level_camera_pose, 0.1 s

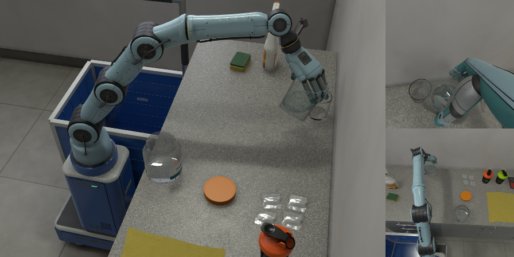R 371 1030 1240, 13 98 15, 63 4 -77, 111, tips 17 -13 146, 25 121 149, 6 111 150, -15 112 144, -33 113 127. Camera 2123, -2 70 71, 100 3 0
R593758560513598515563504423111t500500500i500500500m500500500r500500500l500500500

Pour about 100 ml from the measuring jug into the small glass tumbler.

R593758560509599512563504423096t498519502i500485504m500486499
